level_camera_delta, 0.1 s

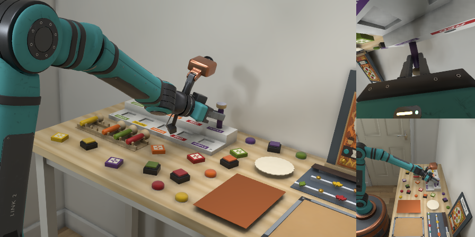R 150 498 1290, 80 38 47, -51 0 86, 16. Base. Camera 1380, 2 37 93, 100 -5 0

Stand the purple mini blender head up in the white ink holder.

R500521501500500500492 B500500500
